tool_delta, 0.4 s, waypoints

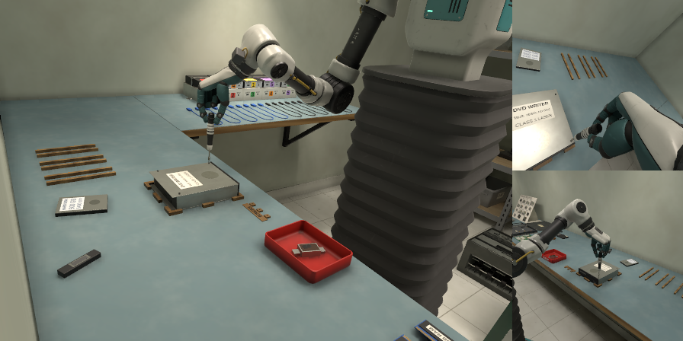R -91 262 919, -2 100 -5, -96 -1 29, 5, tips 15 32 124, 16 60 125, 6 44 66, -10 40 59, -20 38 54. Base. Camera 1226, 4 40 92, 100 -9 0

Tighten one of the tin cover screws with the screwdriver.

R502498498497498565495t502511497i501490497m500500500r500500500l501500500 B500500500
